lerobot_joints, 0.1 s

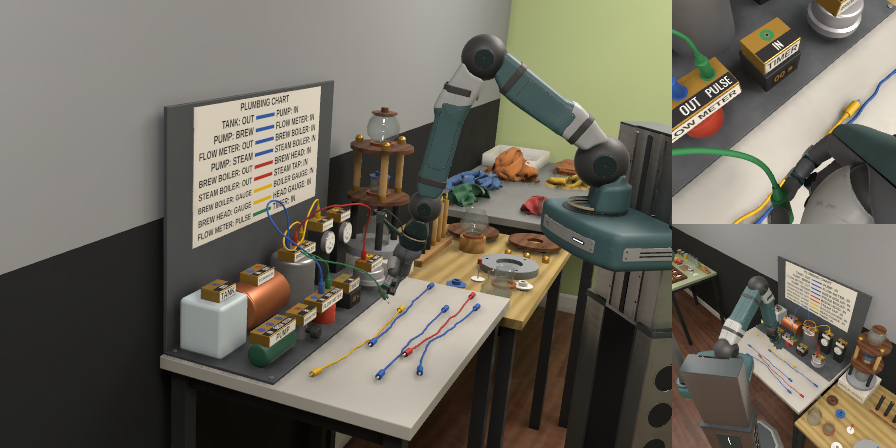R joints 25 47 123 -5 98, 480 -159 99, 50 43 -75, -29 -74 -61, 2, tips 18 35 106, 19 59 108, 7 45 63. Torso joints 779. Base. Camera 1060 1523 777, -25 -93 -27, -97 24 6
{"j1.pos": 24.7, "j2.pos": 47.2, "j3.pos": 123.1, "j4.pos": -4.8, "j5.pos": 97.6, "grip.pos": 3, "thumb_x.pos": 18.0, "thumb_y.pos": 34.6, "thumb_z.pos": 106.1, "index_x.pos": 18.9, "index_y.pos": 58.8, "index_z.pos": 108.1, "middle_x.pos": 6.5, "middle_y.pos": 45.4, "middle_z.pos": 62.5, "t1.pos": 778.8, "forward.pos": 0.0, "left.pos": 0.0, "turn_left.pos": 0.0}

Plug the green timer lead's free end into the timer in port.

{"j1.pos": 30.3, "j2.pos": 49.1, "j3.pos": 127.7, "j4.pos": -26.3, "j5.pos": 90.6, "grip.pos": 0, "thumb_x.pos": 20.1, "thumb_y.pos": 54.3, "thumb_z.pos": 94.1, "index_x.pos": 22.2, "index_y.pos": 39.7, "index_z.pos": 95.0, "middle_x.pos": 6.5, "middle_y.pos": 45.1, "middle_z.pos": 62.8, "t1.pos": 778.8, "forward.pos": 0.0, "left.pos": 0.0, "turn_left.pos": 0.0}
